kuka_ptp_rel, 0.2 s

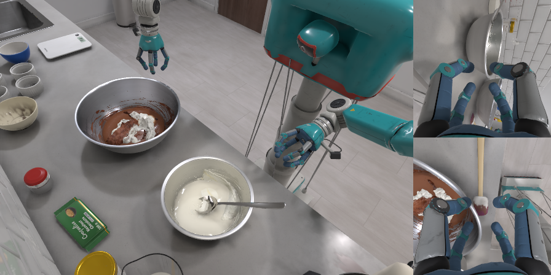R joints 94 84 -115 100 108 -54 -112, 442 -436 1055, 6 8 -99, -72 69 2, 46, tips 0 -30 123, 30 0 123, 0 30 123, -29 0 124. L joints 73 41 -114 133 -15 -93 -15, 412 129 1031, 90 -21 -38, 42 63 65, 35, tips 0 24 123, 25 0 123, 0 -24 123, -24 0 123. Torso joints 590. Camera 901 286 1614, -48 -45 -75, -72 69 4

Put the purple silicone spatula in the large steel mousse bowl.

R: PTP_REL {A1 -2.11, A2 0.48, A3 -0.90, A4 -5.15, A5 0.72, A6 -2.04, A7 -4.90}
R: GRIP(46.4)
L: PTP_REL {A1 0.03, A2 0.05, A3 0.01, A4 -0.01, A5 0.02, A6 0.08, A7 0.02}
L: GRIP(34.4)
